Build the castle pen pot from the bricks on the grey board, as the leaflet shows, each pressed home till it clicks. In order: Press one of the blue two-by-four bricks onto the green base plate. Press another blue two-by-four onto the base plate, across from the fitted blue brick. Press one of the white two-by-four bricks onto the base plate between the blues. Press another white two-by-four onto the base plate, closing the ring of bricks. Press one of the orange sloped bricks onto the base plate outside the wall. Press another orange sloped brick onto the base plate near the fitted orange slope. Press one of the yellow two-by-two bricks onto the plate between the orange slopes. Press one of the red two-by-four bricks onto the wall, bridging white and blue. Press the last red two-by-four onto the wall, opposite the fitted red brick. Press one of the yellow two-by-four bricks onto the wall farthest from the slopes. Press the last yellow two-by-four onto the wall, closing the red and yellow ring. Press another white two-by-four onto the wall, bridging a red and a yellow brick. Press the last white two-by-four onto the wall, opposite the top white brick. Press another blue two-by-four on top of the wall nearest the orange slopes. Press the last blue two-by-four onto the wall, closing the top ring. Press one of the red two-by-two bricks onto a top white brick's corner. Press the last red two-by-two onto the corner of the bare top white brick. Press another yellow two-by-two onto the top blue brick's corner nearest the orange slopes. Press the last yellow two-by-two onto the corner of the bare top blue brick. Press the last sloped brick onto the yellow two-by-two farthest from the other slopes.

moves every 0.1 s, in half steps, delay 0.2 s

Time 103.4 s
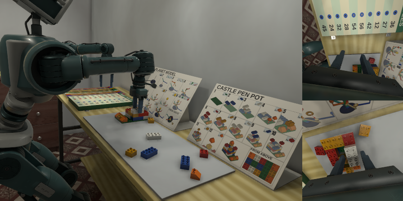C515 R487596539499600499553500415048e493524467 L438574577500600500595500530048e369527608

R511462473500502500500
R523466446500506500500
R534478425500512500500
R537490412500514500500
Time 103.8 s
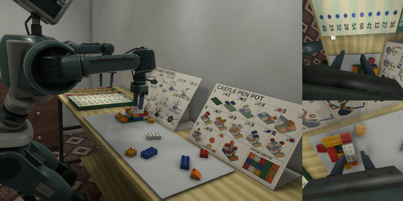C515 R489589534500600500551500414048e495520460 L438574577500600500595500530048e369527608

R539498406500514500500
R539500406500512500500
R539502406499512502500
R541502407499514502500e498494413
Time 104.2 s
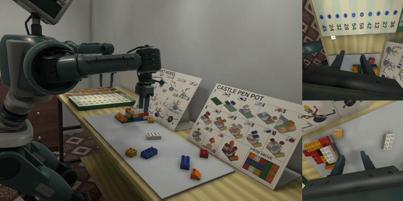C515 R497588514500600500543500409048e499519440 L438574577500600500595500530048e369527608

R541506407498514499500e493500413
R539514410498512499500e490508417
R529530426499510502500
R524542442499508502500
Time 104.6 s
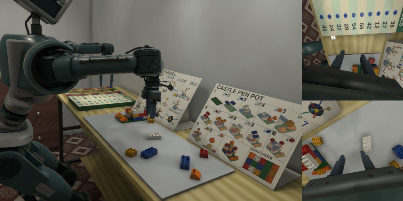C515 R506589494500600500534500406048e497520421 L438574577500600500595500530048e369527608

R516548464
R508546481500502500500
R502534494
R501522498
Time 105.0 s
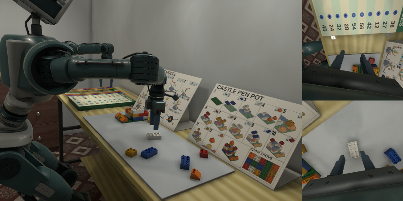C515 R509600485499600500530500405048e496524414 L438574577500600500595500530048e369527608

R500510500
R500504500
hold
hold
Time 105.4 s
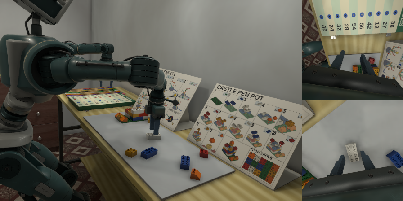C515 R509602485499600500530500405048e496525414 L438574577500600500595500530048e369527608

R500516500500502500500
R500530500
R500530500
R500520500
R500510500
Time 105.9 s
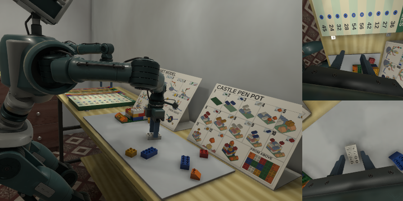C515 R509607485499600500529500404048e497527415 L438574577500600500595500530048e369527608

hold
hold
hold
R500500500500500500460
R500500500500500500460
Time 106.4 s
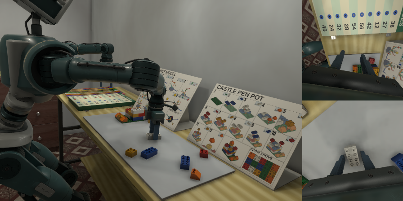C515 R509608485499600500529500404048e497528416 L438574577500600500595500530048e369527608

R500500500500500500460
R500500500500500500462
hold
hold
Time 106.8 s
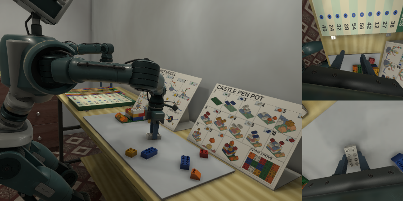C515 R509608485499600500529500404030e497528416 L438574577500600500595500530048e369527608

R500490500
R499474502
R497454507
R494434513498498499500e499468507
R491428531498496499500
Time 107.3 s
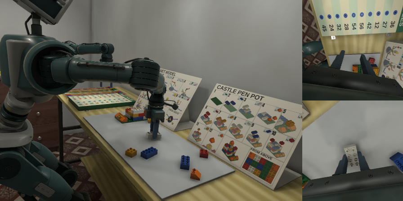C515 R509604486499600500529500404030e497526415 L438574577500600500595500530048e369527608

R482432555500494500500
R474450574500492500500
R468472587500490500500
R468490595500490500500
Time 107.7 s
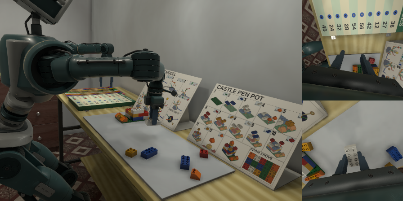C515 R506590494500600499532500405030e498519423 L438574577500600500595500530048e369527608

R466498596502490501500
R466500596502490501500e496496592
R466500596500490500500e489498596
R467500599501490498500e483500594
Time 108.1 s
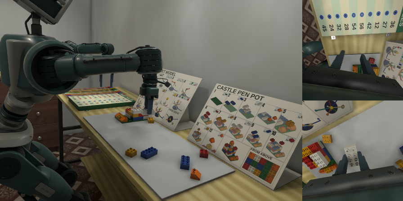C515 R499587517499600499540500408030e499519443 L438574577500600500595500530048e370527608

R468502597501490498500
R466500596500490500500
R466502596500490500500
R470506589503490500500
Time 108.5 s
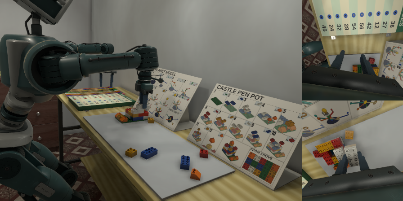C515 R492588535500600499546499411030e494520464 L438574577500600500595500530048e370527608

R474510577503492500500
R481514559501494498500
R487522538
R494522521
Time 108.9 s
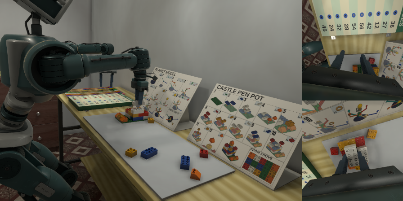C515 R486589554499600499552500415030e486523480 L438574577500600500595500530048e370527608

R498520509
R500512500
R500506500
R500502500
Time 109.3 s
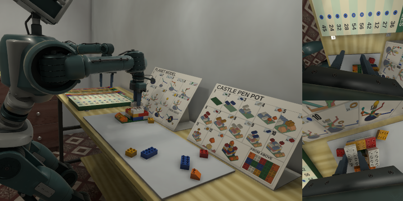C515 R485593557500600499552499415030e484526483 L438574577500600500595500530048e370527608

R500502500
hold
hold
hold
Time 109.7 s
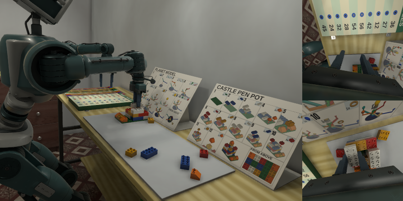C515 R485594557500600499552500415030e484526483 L438574577500600500595500530048e369527608

hold
R500504500
R503510500
R503512500
R500512500
R497518500500498500500
